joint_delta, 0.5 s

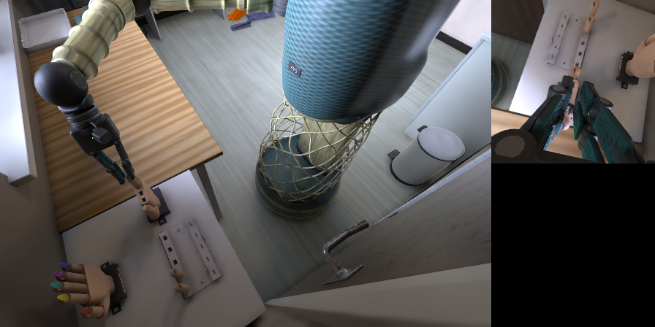R joints 92 31 94 93 -75 -70 -29, 794 53 241, 1 47 -88, 100 -2 0, 13. Torso joints 599. Base. Camera 672 472 759, -26 -45 -86, -85 53 -2

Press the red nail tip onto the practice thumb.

R509499501499507496502500
